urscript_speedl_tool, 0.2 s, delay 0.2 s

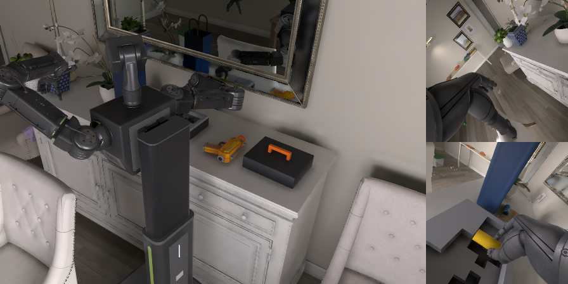R -144 1046 1812, -12 98 -18, -83 0 55, 8, tips 13 25 104, 13 55 105, 6 38 53, -9 35 47, -18 35 43. L -650 819 1498, 0 100 0, 78 0 -63, 81, tips 13 10 103, 18 -89 104, 3 -90 105, -11 -90 102, -24 -88 86. Base. Camera 2078, 2 57 82, 100 -4 0

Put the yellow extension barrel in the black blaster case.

speedl(in_tool([-0.009, 0.002, 0.051, 0.00, 0.00, 0.00]), a=5) # right
rq_move(255) # right
set_thumb([0.000, 0.000, 0.000]) # right
set_index([0.000, 0.000, 0.000]) # right
set_middle([0.000, 0.000, 0.000]) # right
set_ring([0.000, 0.000, 0.000]) # right
set_little([0.000, 0.000, 0.000]) # right
speedl(in_tool([0.000, 0.000, 0.000, 0.00, 0.00, 0.00]), a=5) # left
rq_move(0) # left
set_thumb([0.000, 0.000, 0.000]) # left
set_index([0.000, 0.000, 0.000]) # left
set_middle([0.000, 0.000, 0.000]) # left
set_ring([0.000, 0.000, 0.000]) # left
set_little([0.000, 0.000, 0.000]) # left
set_base([0.000, 0.000, 0.00])
